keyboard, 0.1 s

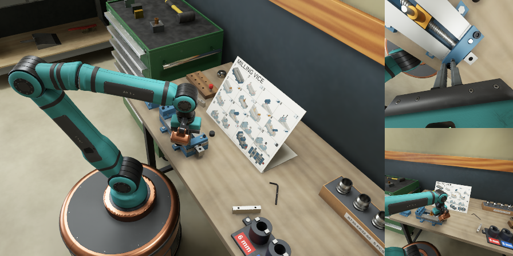R -15 944 892, 0 100 0, 99 0 -15, 10. Camera 1842, 1 70 72, 100 -1 0

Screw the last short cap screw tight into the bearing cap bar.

> e12 x10
